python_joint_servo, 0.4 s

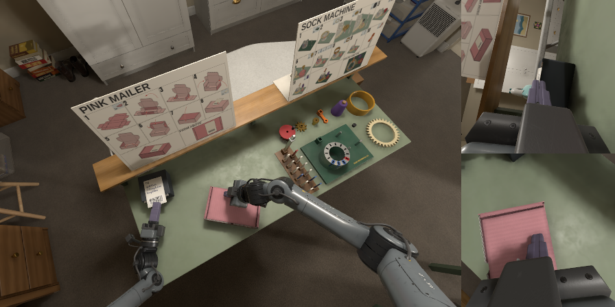R joints 25 25 -66 86 -39 -30 26, 384 11 82, 15 49 -86, 98 -18 6, 0. L joints -13 23 -50 54 65 34 -35, 341 298 75, 100 -7 1, 1 0 -100, 0. Torso joints 716. Base. Head 0 68. Camera 217 0 944, 37 0 -93, 0 -100 0
right.servo_j([0.442, 0.444, -1.157, 1.501, -0.672, -0.530, 0.457])
right.gripper.move(0.000)
left.servo_j([-0.231, 0.400, -0.864, 0.950, 1.133, 0.585, -0.603])
left.gripper.move(0.000)
torso.move(0.716)
base.move(0.000, 0.000, 0.000)
head.move(0.000, 1.187)

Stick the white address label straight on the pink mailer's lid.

right.servo_j([0.442, 0.446, -1.154, 1.509, -0.675, -0.537, 0.461])
left.servo_j([-0.249, 0.445, -0.886, 1.024, 1.123, 0.536, -0.623])
head.move(0.002, 1.187)
